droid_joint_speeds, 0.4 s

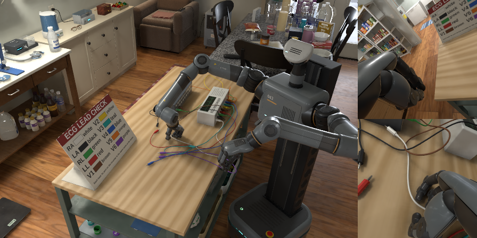R joints 89 78 -117 83 -76 82 7, 482 -421 2, 25 -13 -96, -95 -21 -22, 11, tips 17 27 107, 26 66 108, 6 44 75, -13 40 67. L joints 81 80 -60 116 84 -54 30, 614 140 297, 17 -10 -98, -83 51 -19, 0, tips 16 -41 122, 24 -52 125, 6 -51 125, -13 -52 121. Torso joints 570. Base. Camera 1285 767 1129, -48 -67 -57, -81 59 0

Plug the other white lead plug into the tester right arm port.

[-0.08, -0.41, 0.03, -0.67, 0.18, 0.09, -0.27, 0.89, 0.000, 0.000, 0.000, 0.000, -0.002, 0.003, 0.000, 0.000, 0.000, 0.000, 0.000, 0.000, 0.00, 0.00, 0.00, 0.00, 0.00, 0.00, 0.00, 1.00, 0.000, 0.000, 0.000, 0.000, 0.000, 0.000, 0.000, 0.000, 0.000, 0.000, 0.000, 0.000, -0.001, 0.000, 0.000, 0.000]
